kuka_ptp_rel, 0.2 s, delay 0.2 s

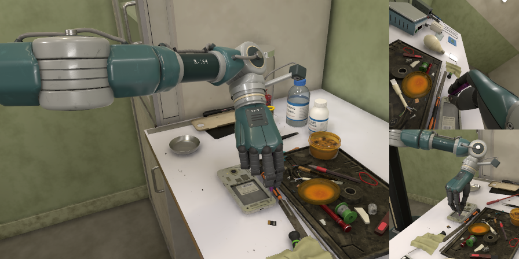R joints 89 26 -107 48 65 -102 130, 665 -333 58, 3 -13 -99, -28 -95 12, 0, tips 15 41 124, 24 55 126, 6 53 125, -10 41 62, -21 40 56. Torso joints 582. Camera 398 -757 447, 26 83 -49, 94 -33 -8

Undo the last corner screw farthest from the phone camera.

PTP_REL {A1 0.77, A2 2.88, A3 -0.47, A4 6.12, A5 -1.82, A6 2.15, A7 -1.73}
GRIP(0.3)
